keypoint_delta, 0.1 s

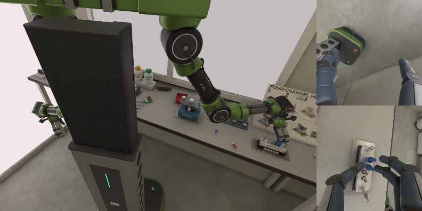R 714 711 619, 32 86 -40, -21 -35 -91, 26, tips 0 -19 145, 12 30 146, -12 18 147. L -656 898 821, 23 97 -8, -30 15 94, 126, tips 0 75 145, 12 -74 147, -12 -74 147. Base. Camera 1663, 2 63 78, 100 -4 0

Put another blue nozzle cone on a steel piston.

R499458504500502504498499496t500500500i500500500m500500500 L500500500 B500500500
